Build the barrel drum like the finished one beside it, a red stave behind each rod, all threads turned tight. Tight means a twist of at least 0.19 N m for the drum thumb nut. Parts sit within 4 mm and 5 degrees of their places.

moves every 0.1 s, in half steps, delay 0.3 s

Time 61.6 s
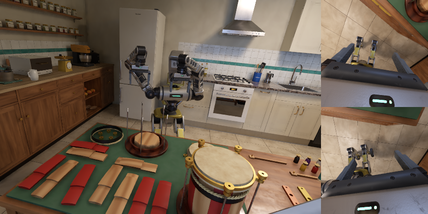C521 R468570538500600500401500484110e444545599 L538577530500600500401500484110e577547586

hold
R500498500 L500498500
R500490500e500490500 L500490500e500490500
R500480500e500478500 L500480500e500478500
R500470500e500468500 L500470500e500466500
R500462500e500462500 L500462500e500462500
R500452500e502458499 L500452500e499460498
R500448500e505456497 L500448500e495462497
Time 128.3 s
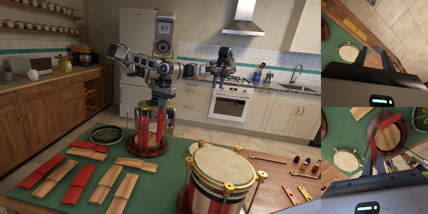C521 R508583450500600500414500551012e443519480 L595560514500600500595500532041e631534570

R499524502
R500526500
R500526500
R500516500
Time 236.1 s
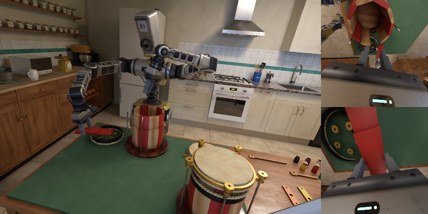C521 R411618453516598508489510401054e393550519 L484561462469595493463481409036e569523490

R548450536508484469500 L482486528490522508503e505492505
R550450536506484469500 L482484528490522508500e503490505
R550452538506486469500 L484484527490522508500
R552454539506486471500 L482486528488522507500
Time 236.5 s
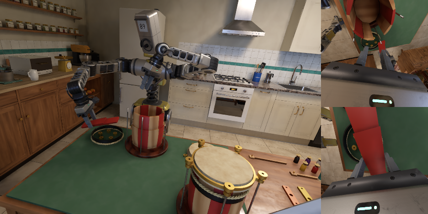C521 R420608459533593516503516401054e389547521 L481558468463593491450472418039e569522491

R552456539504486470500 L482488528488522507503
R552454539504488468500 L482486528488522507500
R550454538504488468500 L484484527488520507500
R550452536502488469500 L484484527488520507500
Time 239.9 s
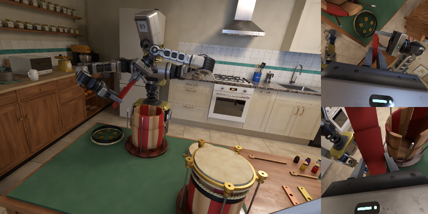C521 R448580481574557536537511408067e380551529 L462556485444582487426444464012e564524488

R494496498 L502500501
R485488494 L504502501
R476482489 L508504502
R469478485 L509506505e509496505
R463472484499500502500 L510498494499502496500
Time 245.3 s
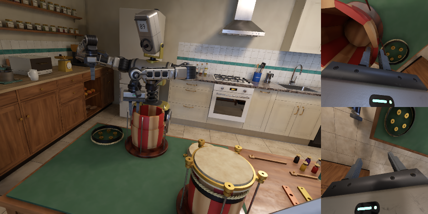C521 R399560512500600500532500405075e362532568 L471593458500600500401500490023e539535482

R511558445500496500500 L492422514496510501500e497456510
R513566435500496500509 L479426525495522503503e493456512
R515568429500496500500 L465436538491534504500
R513572427500496500507 L456456542491538504509
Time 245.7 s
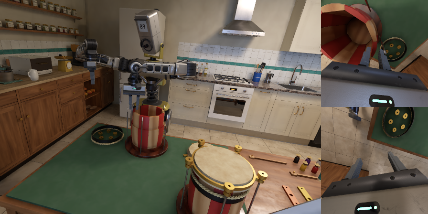C521 R401569504500600500533500406075e362533562 L470580460499600498400499493023e539528483

R513572427498496499500 L458476532493532504500
R513572427498496501508 L459500528496530501517
R515572428e525518445 L453516529494534500500
R514574431498496499507e530516444 L444540532494544498524
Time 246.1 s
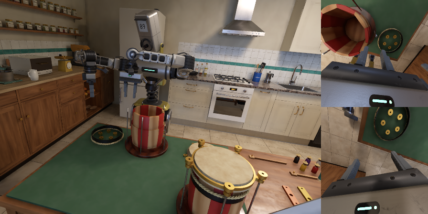C521 R404584489500600501536501407091e366537550 L462570467496600493402497518036e535523485

R511576437e531522446 L439566535495552497500
R508572446500496500500e529528454 L443590534497554495520
R507562458e524528465 L456604532500554494500
R506548471 L478612529504554493510
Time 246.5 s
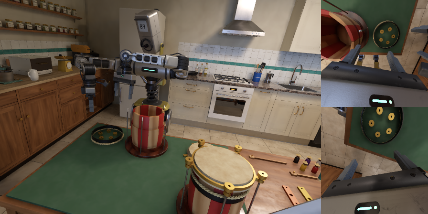C521 R408600475500600500538500408106e373541538 L450578474494599490412500547077e525527485

R505536481498498499500 L497616528506554493500
R505536483 L516612525506550491500e502556494
R505546483 L534602521508546492500e510550492
R502552486 L533586515508534494500e514542493
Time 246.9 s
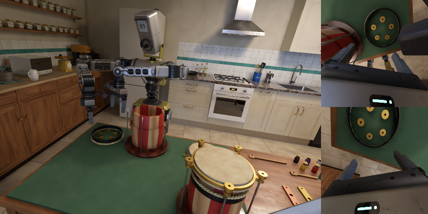C521 R409611468500600501540500408106e377546532 L444602480496600495437502578108e518539485

R502554494 L521574508505518497500
R501540498 L508550502
R500516500 L502522501
R500504500
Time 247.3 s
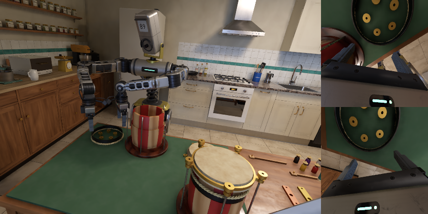C521 R410622466500600501540500409106e380552529 L450621484500600500459500591108e520549484

L500500500
R500500500
R500498500500498500500
R500498500
hold
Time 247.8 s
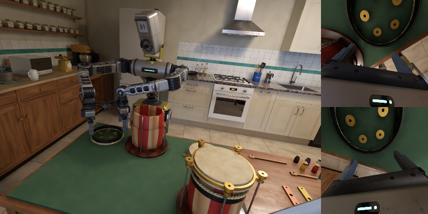C521 R410624465500600500540500409106e380553529 L450624484500600500459500591108e520551484

Le496488501
Le491470502
Re499498502 Le486456505
Le486454507
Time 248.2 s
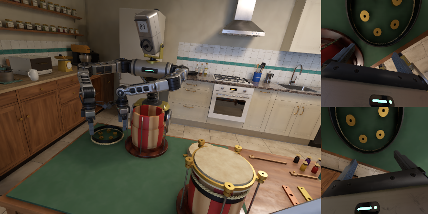C521 R410624465500600500541500409106e380552529 L450624484500600500459500591108e520550484

Le483460508
hold
hold
hold
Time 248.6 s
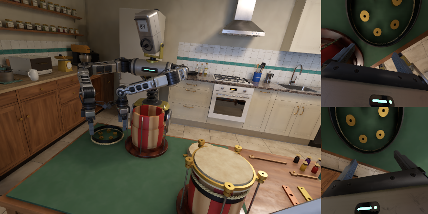C521 R410624466500600500541500409106e380552529 L450624484500600500459500591108e517541485

R502518501 L498518499
R502536501 L498536499
R502544501 L498542499
R502538501 L498538499
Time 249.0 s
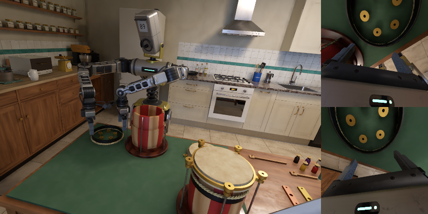C521 R410624465500600500541500409106e380553529 L450624484500600500459500591108e516541485

R504532501 L496532499
R506528502 L496526499
R504516501 L496516499
hold
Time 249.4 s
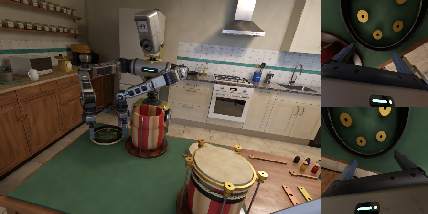C521 R410632466500600500541500409106e382557528 L450633483500600500459500591108e514547486

R500500500 L500500500
R500500500500500500494 L500500500499500502492
hold
L500500500500500500500
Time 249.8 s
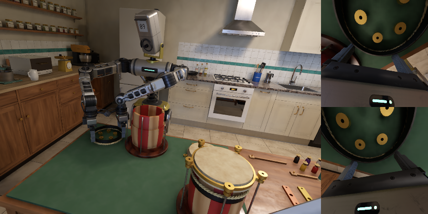C521 R411635466500600500541500409106e382558528 L449635483500600500459500591108e514548486

hold
hold
R505500503 L494500498
R509500505 L489500495
R511498505 L489496495
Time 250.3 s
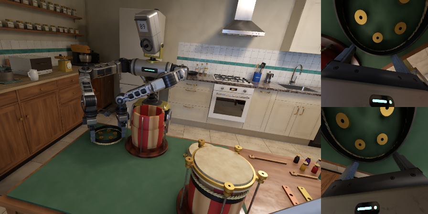C521 R411635466500600500541500409100e382558528 L449635483500600500459500591100e514548486

R514492504 L491490495
R514472504e496480501 L491470495e498478499
R514450504 L491448495e504462499
R514436504 L491432495
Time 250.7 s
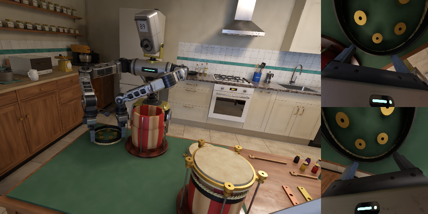C521 R411635466499600500541500409100e382558528 L449635483501600501459500591100e513549486

R514428504 L491424495
R514412504 L491410495
R514398504 L491394495e514438504
R514390504 L491386495
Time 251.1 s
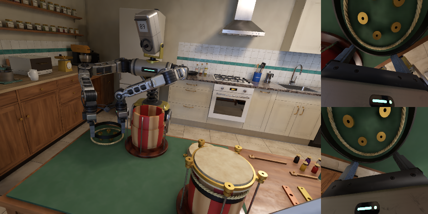C521 R411625466499600500541500409101e380551529 L449625483501600501459500591100e515541486

R515390506501500496500 L491386495
R520390503e504452501 L495388495
R527392501e512450495 L504388493
R547400496e526452482 L524396488
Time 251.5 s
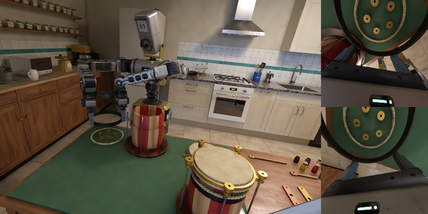C521 R411604466499600499541500409101e379542531 L449604483502600500459500591100e518529487

R567412489 L544408483
R589432485 L566430476e573462499
R603454480 L580452474e586474496
R611476478 L588474472e592488496
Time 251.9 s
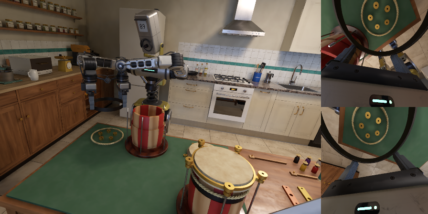C521 R415583465499600500540500409101e383533528 L454583482502600500460501591100e526519488

R613490479 L591488471e596498499
R616498477 L593496471e595504503
R616500477 L593498471e595506509
R616502477 L593500471
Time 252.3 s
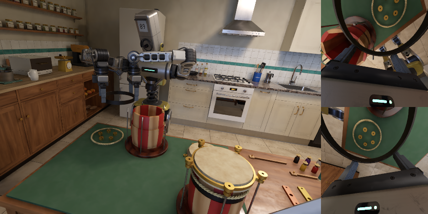C521 R434575461498600500540501409101e397529519 L472575477502600500460500591100e546516488

R615502479 L592500473
R611502480499500496500 L588500474
R600504483 L577502475
R571520490 L548518482
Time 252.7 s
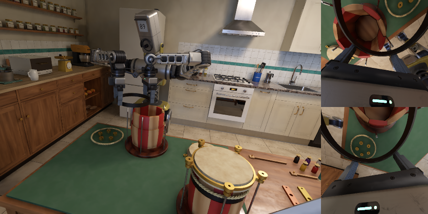C521 R455575456498600500540501409101e415529511 L494575472501600500460500591101e565518491

R542534497 L521530491e521512506
R523526500 L501524496
R516508502
L492498498
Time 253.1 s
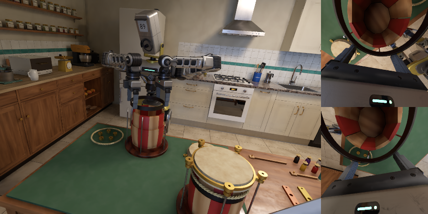C521 R471578452498600500540501408101e427532508 L509578469501600500460500592101e576522494

hold
hold
R521506508 L486504496
R527514509 L483512493
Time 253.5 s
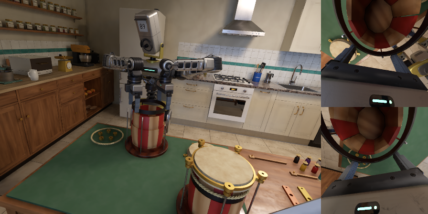C521 R471580452499600500541501409101e427533508 L509580469501600500459500591101e576522494

R528518510e504502499 L483514493
R528516510 L483510493
R528512512 L483508495
R528512512 L481508495
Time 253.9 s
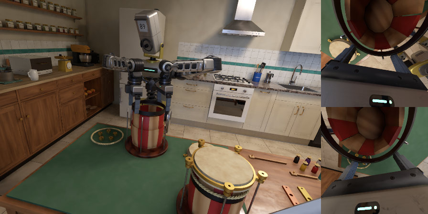C521 R471583452497600500540501408101e427533508 L509583469503600501460500592101e576523493

R527510509 L481506493
R528510510 L481506493
R528512510 L483508493
R529514508502498494500 L483512493
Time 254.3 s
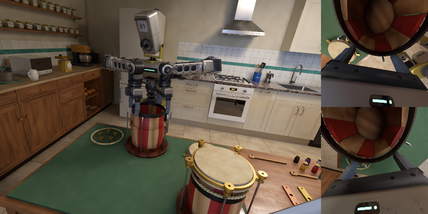C521 R471585452497600499540501408101e427534508 L509586469503600501460500592101e575524493

R529512508
hold
hold
hold
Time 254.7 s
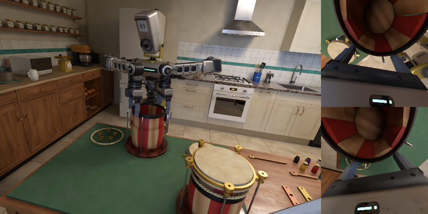C521 R471587452497600499541500409101e427535508 L509587469502600501459500591101e576525493

hold
R527516509 L482512491
R527526509 L479522492
R528536510 L484532491
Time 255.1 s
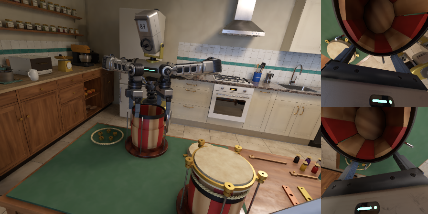C521 R472587452497600499541500409101e427535508 L510587469503600501459500591101e576525493

R528540510 L483536493
R526542511 L481538495
R524544511 L479536494
R525544509 L479534492e489508493
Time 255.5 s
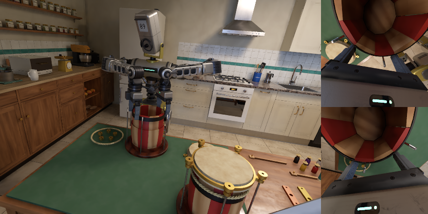C521 R472592452497600498541500409102e426537507 L510593469503600501459501591102e576527492

R524542513 L479532494
R522538512 L479528494
R523530508 L481524493
R513520506 L492512498
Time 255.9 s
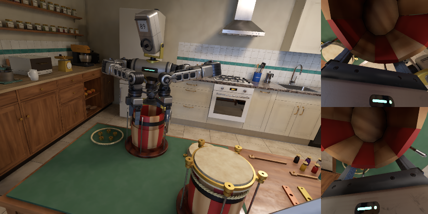C521 R472599452497600498541500409102e426541507 L510599469503600501459501591102e575529491

R501506504 L501498504
R496492501 L505486505
R496478501e500482500 L505472503
R496462499 L503460503
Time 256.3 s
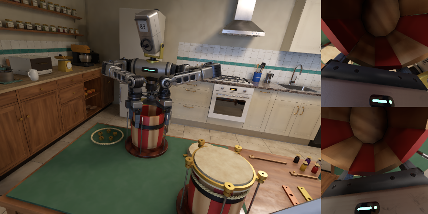C521 R472601452499600499541499409101e425543507 L510602469501600500459500591100e576531491

R500458500 L500458500
R503468503 L494470498
R509484505 L491484495
R509500505 L493502496
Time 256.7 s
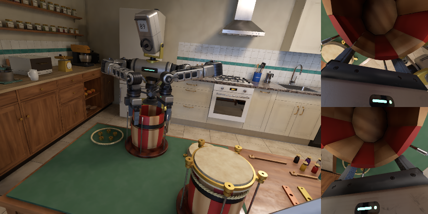C521 R471595452500600500541500409100e425539507 L511595470500600500459500591100e578528493

R508512502 L494514498
R504524501 L498522499
R500528500 L498526499
R500524500 L500524500
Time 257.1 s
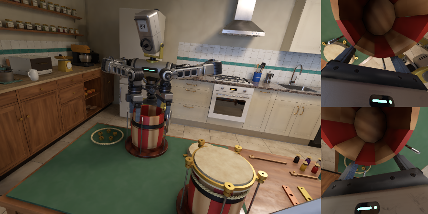C521 R473594452500600500541500409100e426538507 L509594469500600500459500591100e577528492

R500520500 L500520500
R499520502 L500516500
R499520502 L500516500
R500520500 L501516498
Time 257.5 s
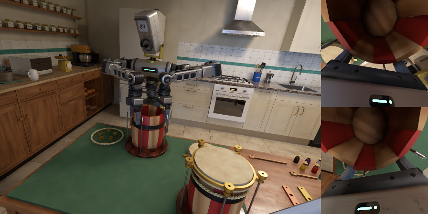C521 R473597452500600499541499409100e426541507 L509598469500600499459501591100e576530491

hold
hold
L501516498
R498512499 L501510498
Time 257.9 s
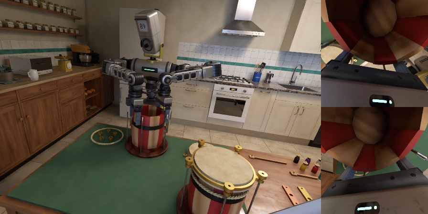C521 R473598453500600500541500409100e426541507 L509598469499600499459500591100e576530491

R496500499 L502496501e498492501
R494480498 L506476502e504482507
R492456498 L508448502
R494438498 L507428506
R494434498 L507420506
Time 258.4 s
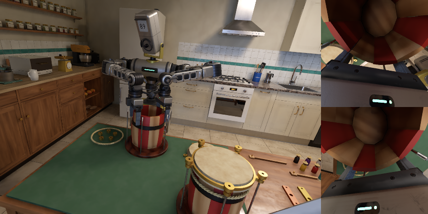C521 R473598452500600500541500409100e426540507 L509597469500600500459500591100e577529492

R492442498e505466503 L497424518498498499500
R490454497e500472506 L480430544496496499500
R481468501500498500500e491482504 L460438570492494498500
R466482503500496500500e471490507 L444448584490492497500e459444506
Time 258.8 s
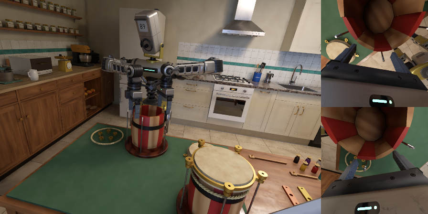C521 R471585452500600500541500409100e426534508 L510582470500600500459500591100e579523495

R449496505500494500496e454496508 L435464586492492500495e444446501
R430512508500492500500e437504512 L431484581494492500500e435454497
R418524511500492500495e425510517 L437500566496492499500
R412536512500492500500e421518524 L450510547
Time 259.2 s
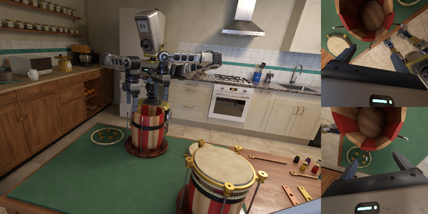C521 R466579452500600500543500410099e421531509 L501570485501600494455506589099e571512496

R410544513500492500495e425522525 L458516532499496502495
R411552513502494501500e430528529 L457526528499496502500
R416556513500494500496e439526527 L447538527499496502495
R418560513500494500500 L435556526500494500500
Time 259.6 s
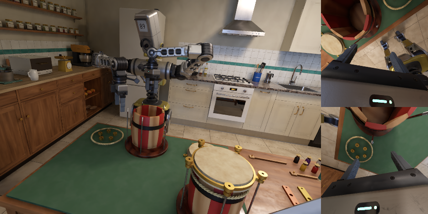C521 R448585454500600499548500412086e405534513 L489570497502600491451509586089e558507494

R420562512500494500495 L430570521502494501496
R422568512500492500500 L431578510501494502500
R427570511500492500500 L436584497503494503496
R433570511500494500500 L437592487506496502500e429550485
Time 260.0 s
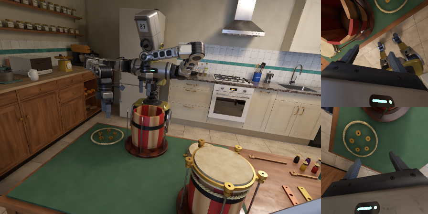C521 R430597456500600500552500415077e392541519 L477580503502600490447509584080e541508491

R444566508500494500500 L440598476506496502500
R457558507 L443600464505496503500
R470546504500496500500 L450596455507496504500
R481536501 L457590451508496502500
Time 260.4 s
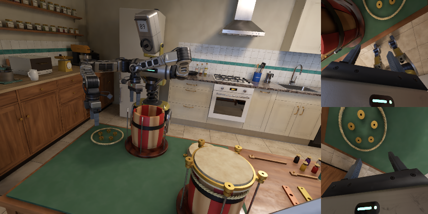C521 R415611458500600500557500418077e385548524 L463598502502600494444506583077e525519488

R489536501e502510499 L468582458506498502500e472564497
R496542501 L484572473e477548500
R500538500 L495552488
R500522500 L501526496
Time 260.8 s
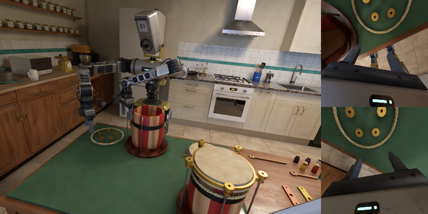C521 R409621459500600500559500419077e384552525 L453618493501600499441501581077e517535486

hold
hold
hold
R500516500 L501518498
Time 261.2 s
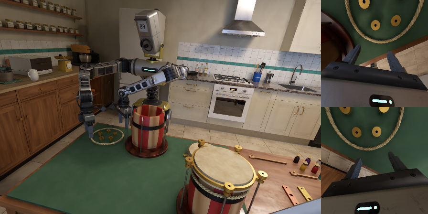C521 R409627459500600500559500419077e385554525 L451627490500600500441500581077e516540486

R502534501 L499536498
R502542501 L498542499
R502538501500498500500 L498538499
R501532502 L499532498
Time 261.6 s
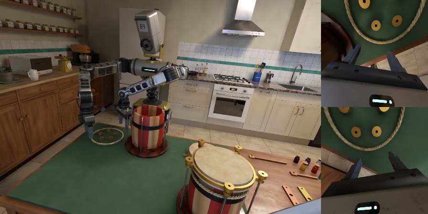C521 R409631459500600500559500419077e386556525 L451631490500600500441500581077e515542486

R503528503 L497528497
R504516501
R502506501 L500506500
L500500500
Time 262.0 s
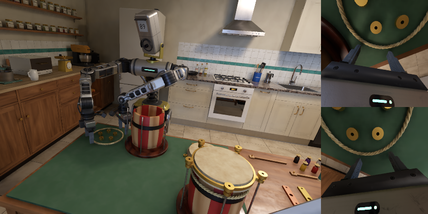C521 R409638459500600500559500419077e387560524 L451638490500600500441500581077e513547486

R500500500500500500483 L500500500500498500483
hold
hold
hold
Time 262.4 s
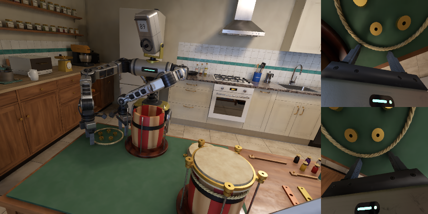C521 R410639460500600500559500419074e387560524 L451639490500600500441500581059e513548486

hold
R505500503 L495500497
R509500506 L491500494
R507498506 L491496494
R507492506 L493490494
R509476506e496496501 L493472494499500502500e500478500
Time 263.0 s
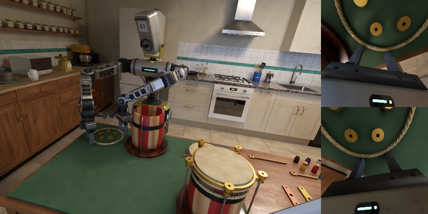C521 R410639460500600499559500419060e387560524 L450639489500600500441500581060e513548486

R509458506502500499500e491474504 L495454495
R509444506502502499500e488462505 L496440491497502503500
R506436508502504499500e488464505 L497432489497504503500
R505422512503508497500e485462510 L497418487499508502500
